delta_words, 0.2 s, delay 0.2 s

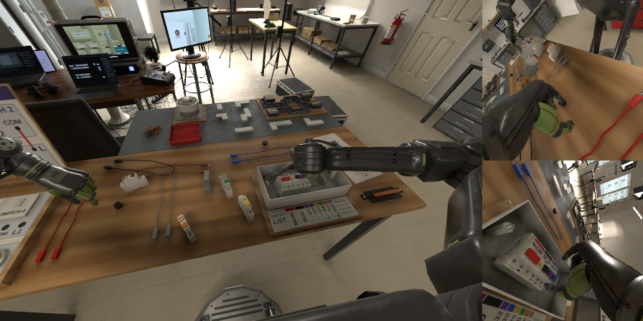R 219 451 388, 51 86 10, -18 0 98, 41, tips 14 8 124, 15 85 126, 6 44 68, -10 41 58, -22 40 54. L -492 486 279, -1 100 0, -100 -1 9, 28, tips 15 -17 124, 15 -77 125, 6 -44 74, -10 -40 66, -21 -39 60. Camera 562, 0 73 69, 100 0 0

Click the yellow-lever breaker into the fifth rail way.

R left 82 up 37 near 4 tipnear 1 ccw 5 open 2t501499500i500502500m500500506r500501506l501499504 L right 0 open 1t500500500i500500500m500500500r500500500l500500500
